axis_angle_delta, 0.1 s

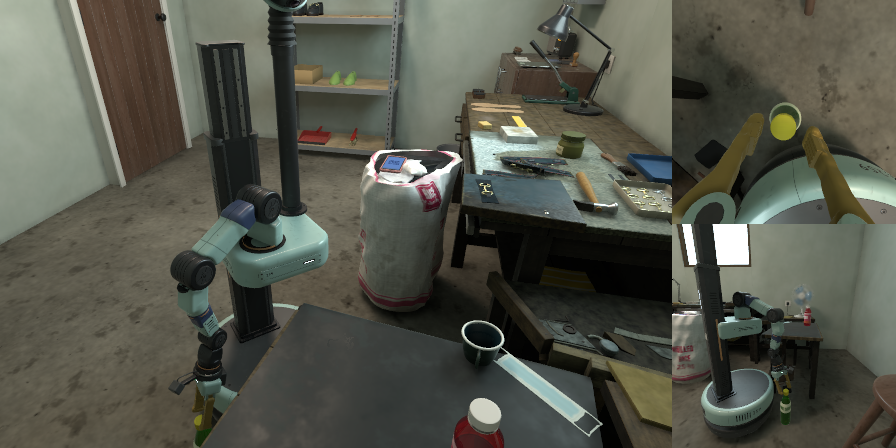R 166 -243 234, 13 -30 -95, -99 -4 -12, 50. Camera 918 -297 1167, -75 45 -49, 51 86 0

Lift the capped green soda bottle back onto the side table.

position: -0.1 0.2 0.2; rotation: -0.33 0.23 0.92 16.4
